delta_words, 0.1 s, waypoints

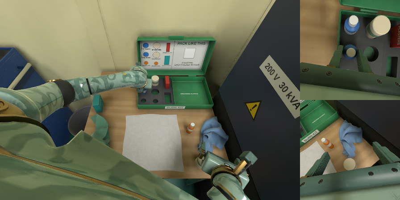R 247 505 128, 36 67 65, 87 0 -49, 110. L -38 597 515, 7 88 47, 99 0 -14, 35. Base. Head 29 54. Camera 663, 0 81 58, 100 0 0

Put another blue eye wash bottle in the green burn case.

R down 1 tipaway 0 L right 0 tipleft 1 close 5 B500500500 E499500
